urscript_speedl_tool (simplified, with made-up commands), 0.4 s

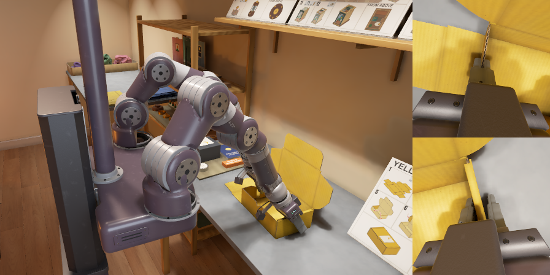R 332 729 913, 55 83 5, 33 -16 -93, 24. L 233 707 1110, 33 92 23, 48 5 -87, 3. Base. Camera 756, 1 40 92, 100 -2 0

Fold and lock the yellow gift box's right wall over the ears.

right: speedl(in_tool([0.001, -0.012, -0.003, 0.33, 0.01, 0.01]), a=5)
right: rq_move(220)
left: speedl(in_tool([0.009, -0.001, -0.018, -0.01, -0.01, 0.00]), a=5)
left: rq_move(185)
set_base([0.000, 0.000, 0.000])
